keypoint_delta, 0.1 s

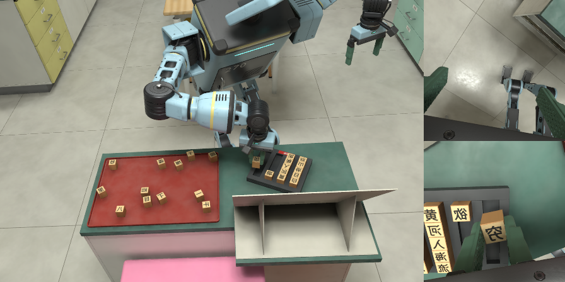R 78 963 859, -1 100 1, -97 -2 24, 25. L 481 774 1160, 0 100 0, -92 0 -40, 110. Base. Camera 1056, -6 71 71, 100 8 0

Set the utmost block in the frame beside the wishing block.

R542505505477499501527500495 L500500500 B500500500
